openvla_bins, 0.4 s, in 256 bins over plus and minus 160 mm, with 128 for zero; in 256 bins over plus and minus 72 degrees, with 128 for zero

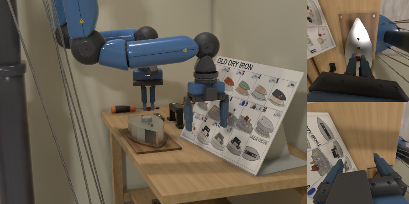R 150 64 1448, 3 97 22, -97 9 -25, 94. L -16 14 1674, 3 97 22, -100 4 -4, 15. Base. Camera 1296, -3 -98 -22

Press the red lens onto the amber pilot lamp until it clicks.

128 128 128 128 128 128 255 129 143 120 128 123 127 1 128 128 128
